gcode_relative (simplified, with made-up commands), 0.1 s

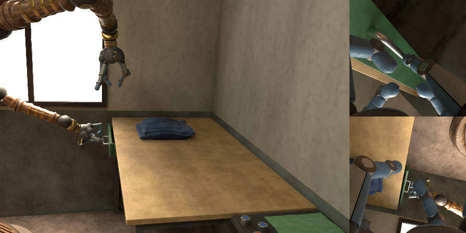R 562 -388 1199, 14 1 -99, -34 94 -4, 35, tips 0 -27 179, 144 0 160, 0 27 179, -145 0 159. L 803 52 724, 82 -18 -54, -53 12 -84, 14, tips 0 0 179, 34 0 133, 0 -34 132, -34 0 132. Base. Camera -448 -1671 1484, 73 63 -26, 67 -74 7

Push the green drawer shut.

T1 G91 G1 X0.0 Y0.0 Z0.0 A0.0 B0.0 C0.0 S34.9
T2 G91 G1 X0.2 Y-0.5 Z0.0 A0.0 B0.0 C0.0 S14.9
